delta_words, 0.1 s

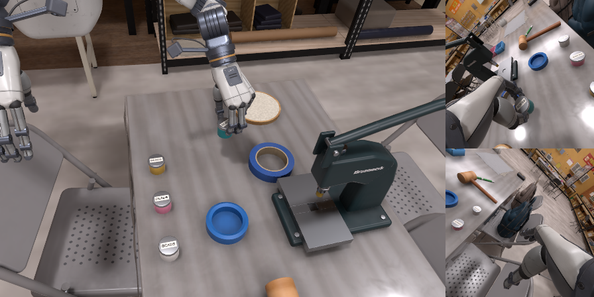R -307 409 408, 0 100 0, 24 0 -97, 96, tips 15 -12 123, 21 106 124, 4 106 125, -13 107 122, -28 104 102. L 44 523 570, 0 100 0, -53 0 85, 30, tips 15 -23 124, 24 -69 125, 6 -68 125, -10 -42 56, -22 -41 51. Camera 628, 5 73 68, 100 -7 0

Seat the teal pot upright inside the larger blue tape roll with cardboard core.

R right 0 tipaway 0 L right 53 down 1 near 12 ccw 8 close 15t502484496i499510498m500506498r500500500l501501500
